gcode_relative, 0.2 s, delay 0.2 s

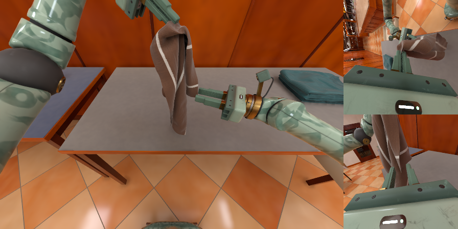R 502 -92 993, 40 92 -3, 92 -40 0, 30. L 536 -1 1172, -34 -74 -58, 24 53 -81, 2. Base. Head 0 48. Camera 215 0 1219, 67 0 -74, 0 -100 0

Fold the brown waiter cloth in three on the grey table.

T1 G91 G1 X2.7 Y5.7 Z-1.0
T2 G91 G1 X0.0 Y0.0 Z0.0 A0.0 B0.0 C0.0 S0.2
